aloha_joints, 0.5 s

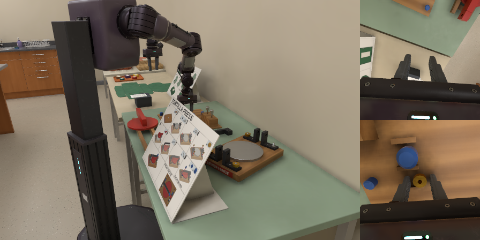R joints 72 -1 -116 49 -59 1 82, 517 -15 843, 0 0 -100, -89 45 0, 38. L joints 118 44 -125 109 -70 14 -130, 464 219 1099, -1 0 -100, -98 19 1, 35. Torso joints 878. Base. Camera -552 -1057 1396, 65 67 -37, 71 -70 -2
[2.051, 0.768, -2.175, 1.895, -1.225, 0.240, -2.265, 0.32, 1.249, -0.016, -2.020, 0.862, -1.026, 0.023, 1.427, 0.34, 0.878, 0.000, 0.000, 0.000]

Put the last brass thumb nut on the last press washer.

[2.051, 0.768, -2.175, 1.895, -1.225, 0.240, -2.265, 0.32, 1.248, -0.021, -2.021, 0.854, -1.028, 0.027, 1.425, 0.00, 0.878, 0.000, 0.000, 0.000]
